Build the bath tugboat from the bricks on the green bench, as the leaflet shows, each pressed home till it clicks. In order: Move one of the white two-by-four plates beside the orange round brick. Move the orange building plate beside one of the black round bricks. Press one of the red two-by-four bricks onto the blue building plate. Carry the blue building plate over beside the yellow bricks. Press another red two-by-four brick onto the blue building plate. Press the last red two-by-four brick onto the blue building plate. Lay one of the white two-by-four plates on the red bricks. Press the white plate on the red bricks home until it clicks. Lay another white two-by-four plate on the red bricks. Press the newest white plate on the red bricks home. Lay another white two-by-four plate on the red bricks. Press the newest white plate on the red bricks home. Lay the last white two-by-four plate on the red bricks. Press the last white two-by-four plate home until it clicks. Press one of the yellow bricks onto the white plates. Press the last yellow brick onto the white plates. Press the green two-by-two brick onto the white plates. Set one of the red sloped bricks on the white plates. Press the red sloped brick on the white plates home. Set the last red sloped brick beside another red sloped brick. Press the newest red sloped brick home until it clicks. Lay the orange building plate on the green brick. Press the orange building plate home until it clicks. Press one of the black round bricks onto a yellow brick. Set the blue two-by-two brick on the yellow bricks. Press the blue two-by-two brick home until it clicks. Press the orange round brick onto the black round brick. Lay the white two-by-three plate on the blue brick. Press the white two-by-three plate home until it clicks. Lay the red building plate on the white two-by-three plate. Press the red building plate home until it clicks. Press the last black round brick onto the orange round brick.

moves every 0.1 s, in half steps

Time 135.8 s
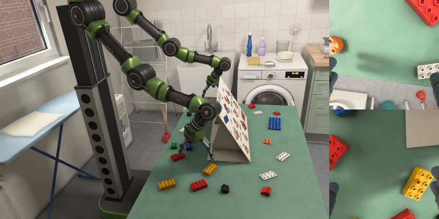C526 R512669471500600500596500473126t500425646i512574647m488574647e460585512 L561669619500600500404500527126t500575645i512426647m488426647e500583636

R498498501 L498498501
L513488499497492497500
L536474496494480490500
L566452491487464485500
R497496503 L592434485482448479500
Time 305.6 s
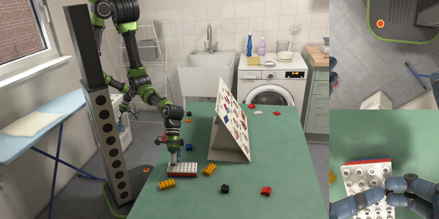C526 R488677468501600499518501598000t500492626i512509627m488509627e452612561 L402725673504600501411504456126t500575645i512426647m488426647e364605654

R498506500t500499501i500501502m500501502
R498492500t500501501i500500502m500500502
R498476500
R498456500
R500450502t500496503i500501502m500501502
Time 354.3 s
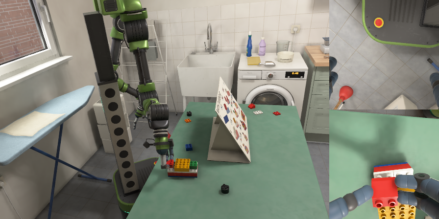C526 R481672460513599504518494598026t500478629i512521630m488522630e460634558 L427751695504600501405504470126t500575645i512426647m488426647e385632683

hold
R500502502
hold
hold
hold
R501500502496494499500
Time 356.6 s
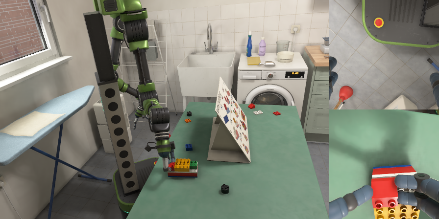C526 R482675460513599502514497599026t500478629i512521630m488522630e460635560 L427751695504600501405504470126t500575645i512426647m488426647e385632683

R499502504t500504498i500496499m500496499
R500498502t500501500i500499500m500499500
R500492502t500499500i500501500m500501500
R500484502t500498500i500503500m500502500
R500470502t500497500i500504500m500503500
R499458504496498501500t500497500
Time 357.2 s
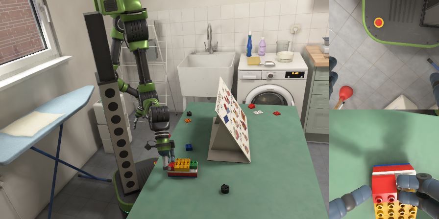C526 R482672460513599502514496599032t500475629i512524630m488524630e460635560 L427751695504600501405504470126t500575645i512426647m488426647e385632683

R503464513484486507500t500497500
R509480525468472515500i500502500m500501500
R513494534456462520500
R512500536454462522500m500501500
R508508527468472515500
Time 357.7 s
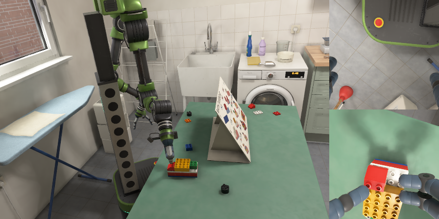C526 R484669465504598479492521597036t500473629i512526630m488526630e459638572 L427751695504600501405504470126t500575645i512426647m488426647e385632683

R503516513482486508500
R501522502
R500526500
R500526500
R500526502
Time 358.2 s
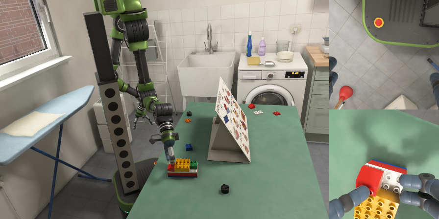C526 R484673465503597474488526596036t500473628i512526630m488526630e457639578 L426751695504600501405504470126t500575645i512426647m488426647e385632683

R499530504t500499501
R499536504
R498532501
Rt500498503
R498520501
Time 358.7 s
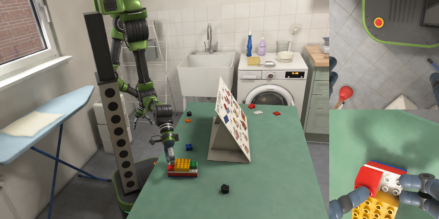C526 R484674466504596472488529595036t500473627i512526630m488526630e457639579 L426752696504600500405504470126t500575645i512426647m488426647e385632683

R500510502t500498504
R500498502t500498505
R500486500
R500470500
R500456500t500498502
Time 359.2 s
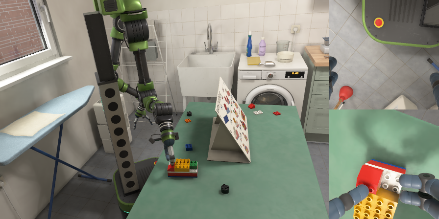C526 R484671466503597474488526596038t500471632i512526630m488526630e457639579 L427751695504600501405504470126t500575645i512426647m488426647e385632683

R500458500t500499500
Rt500501498
hold
Rt500501498
hold
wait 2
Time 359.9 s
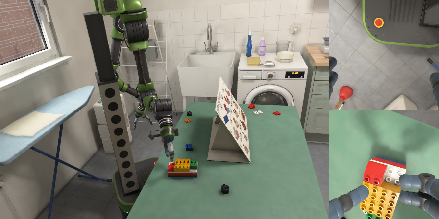C526 R484667466503597475488526596037t500472629i512526630m488526630e458639577 L427751695504600501405504470126t500575645i512426647m488426647e385632683

R499462504t500498500i500502500m500502500
R499422506500502498500
R500378510500506498500
R500356516502512499500
R500342527505520497500
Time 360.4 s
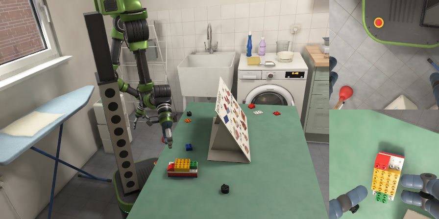C526 R484648467503597475492525596040t500470629i512528630m488528630e459638573 L426751695504600501405504470126t500575645i512426647m488426647e385632683

R499340537505530495500
R497346547508546494500
R493360548509562490500
R482402533511580488500
R469444509511590488500
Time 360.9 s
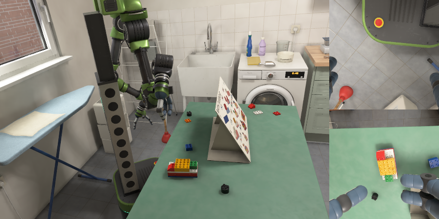C526 R482620475500598479532519593040t500470629i512528630m488528630e466634558 L427751695504600501405504470126t500575645i512426647m488426647e385632683

R457480475512592491500
R452494452510584492500
R461498456507558496500
R479498475502530499500
hold
